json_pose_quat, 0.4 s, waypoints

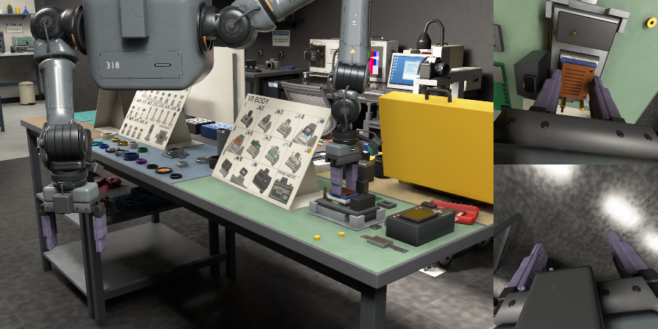R 511 -10 957, 0 0 -100, 0 -100 0, 94. L 88 529 958, 0 0 -100, 72 -69 0, 42. Base. Camera 1501 492 1393, -96 -15 -26, -15 99 -2
{"right": {"position": [0.511, -0.010, 0.957], "rotation": [0.000, -1.000, 0.000, 0.000], "gripper": 0.094}, "left": {"position": [0.088, 0.529, 0.958], "rotation": [0.000, 0.920, 0.392, 0.000], "gripper": 0.042}, "base": [0.000, 0.000, 0.000]}

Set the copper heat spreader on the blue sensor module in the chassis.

{"left": {"position": [0.088, 0.529, 0.959], "rotation": [-0.001, 0.920, 0.392, 0.001], "gripper": 0.057}}
